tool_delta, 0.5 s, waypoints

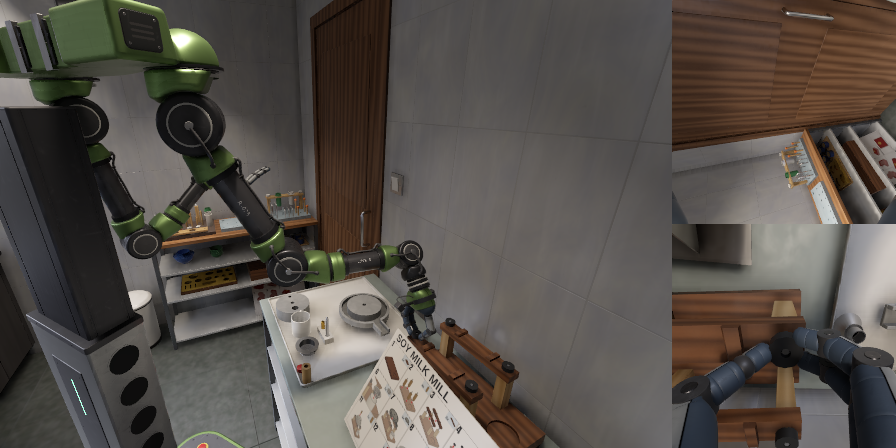R 233 631 749, 0 100 1, -50 -1 86, 18, tips 0 -18 143, 12 16 145, -12 17 145. L -303 344 1257, 66 33 67, -26 94 -20, 126, tips 0 103 127, 12 -102 129, -12 -102 129. Base. Camera 805, 0 36 93, 100 1 0

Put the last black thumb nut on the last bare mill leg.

R501500500501500620485t500510497i500491497m500491497 L500500500500500500500t500500500i500500500m500500500 B500500500
